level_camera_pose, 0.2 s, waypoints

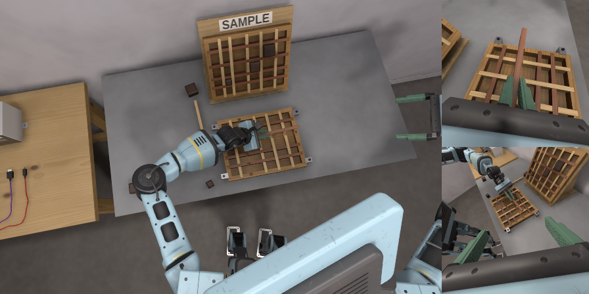R 546 764 263, -81 58 11, 16 3 99, 110. L 180 1028 288, 74 63 25, 22 13 -97, 11. Base. Camera 1113, 0 98 22, 100 0 0
R636691316419558511516503599110 L545757322574563525522513403011 B500500500

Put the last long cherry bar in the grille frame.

R636691316419558510515503599110 L546760322574562524521513403000 B501500500
